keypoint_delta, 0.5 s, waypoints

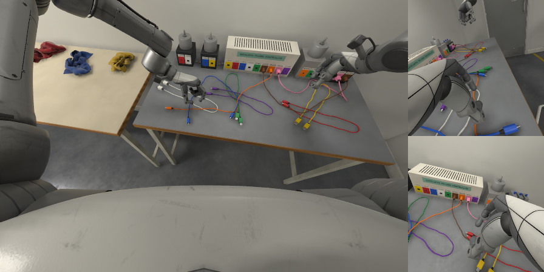R 403 357 420, -32 94 10, 43 5 90, 13, tips 16 30 123, 18 72 124, 7 47 80, -11 43 71. L -37 487 435, 25 91 -33, -97 20 -17, 13, tips 16 -30 122, 18 -72 123, 7 -47 80, -11 -43 71. Base. Head 0 62. Camera 1391, 0 88 47, 100 0 0

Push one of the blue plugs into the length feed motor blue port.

R500500500502501504498500496t500500500i500499499m500500500r500500500 L482491504441493485452507478t500500499i500500500m500500500r500500500 B500500500
